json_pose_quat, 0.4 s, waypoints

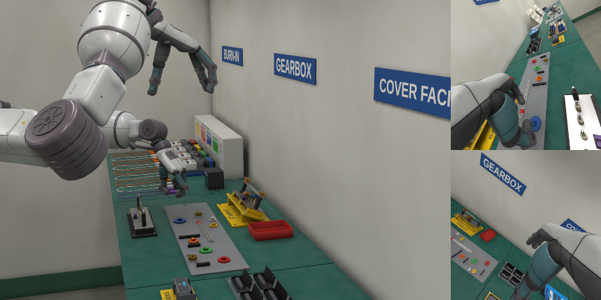R 630 -290 538, 0 0 -100, 100 0 0, 119, tips 21 -14 152, 30 130 154, 6 130 155. L 719 195 102, 1 -3 -100, -44 90 -3, 24, tips 24 -25 134, 26 -86 135, 8 -54 93. Base. Camera 266 -1655 691, 32 92 -22, 94 -34 -2
{"right": {"position": [0.630, -0.290, 0.538], "rotation": [0.000, -0.707, -0.707, -0.001], "gripper": 0.119, "thumb": [0.021, -0.014, 0.152], "index": [0.030, 0.130, 0.154], "middle": [0.006, 0.130, 0.155]}, "left": {"position": [0.719, 0.195, 0.102], "rotation": [0.004, -0.227, 0.974, -0.015], "gripper": 0.024, "thumb": [0.024, -0.025, 0.134], "index": [0.026, -0.086, 0.135], "middle": [0.008, -0.054, 0.093]}, "base": [0.000, 0.000, 0.000]}

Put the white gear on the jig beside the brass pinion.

{"left": {"position": [0.786, 0.178, 0.076], "rotation": [-0.003, -0.348, 0.937, -0.019], "gripper": 0.012, "thumb": [0.024, -0.035, 0.134], "index": [0.026, -0.080, 0.136]}}
